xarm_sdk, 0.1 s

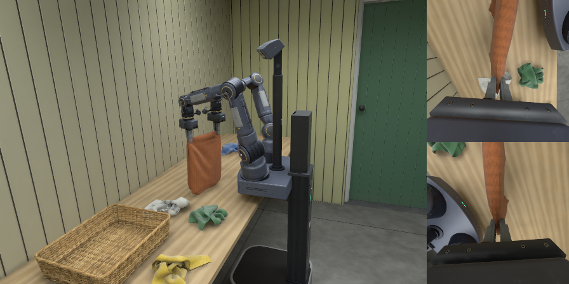R 344 -5 1147, 0 0 -100, 94 -35 0, 8. L 425 198 1148, 0 0 -100, -94 35 0, 8. Base. Camera -407 1658 1612, 41 -87 -28, -91 -41 -5
right.set_servo_cartesian([344.2, -5.3, 1147.5, 179.8, 0.0, 69.6])
right.set_gripper_position(64)
left.set_servo_cartesian([424.6, 198.2, 1148.2, 179.8, 0.1, -110.7])
left.set_gripper_position(60)
base.move(0.0, 0.0, 0.0)

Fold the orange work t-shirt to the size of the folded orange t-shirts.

right.set_servo_cartesian([323.8, 12.8, 1146.0, 179.8, 0.1, 60.1])
right.set_gripper_position(51)
left.set_servo_cartesian([435.5, 201.2, 1147.5, 179.8, 0.0, -120.2])
left.set_gripper_position(36)
base.move(0.0, -0.1, 0.0)
